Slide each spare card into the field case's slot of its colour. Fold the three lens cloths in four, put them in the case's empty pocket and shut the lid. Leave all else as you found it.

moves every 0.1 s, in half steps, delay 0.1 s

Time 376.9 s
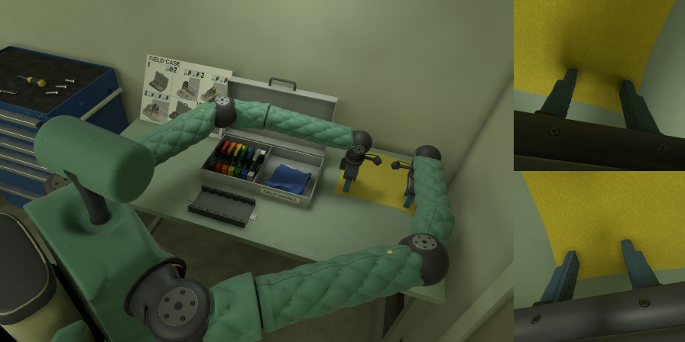C542 R655744475500600500533500594051e600669360 L601744494500600500466500406051e476672514

R483498458 L483500460
R483498460 L481500457
R483498458 L481500457
R483500458 L481500457
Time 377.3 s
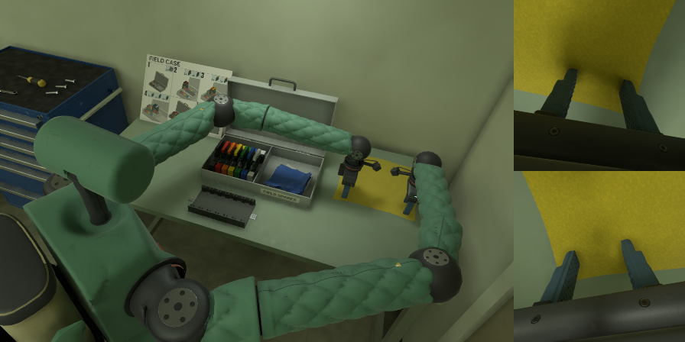C542 R652744467500600500533500594051e602668350 L598744486500600500466500406051e475672515

R483500458 L483500458
R483500458 L483500458
R483500458 L481500457
R483500458 L481500457
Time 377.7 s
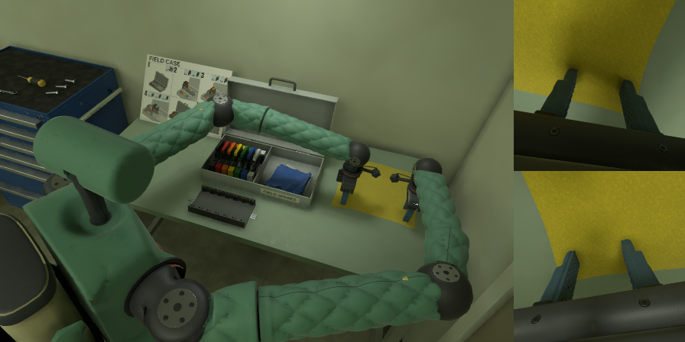C542 R649744458500600500533500594051e603667341 L595744478500600500466500406051e475672516

R483500460 L483500460
R484498460 L483500460
R485498465 L483500464
R487498470 L487500470
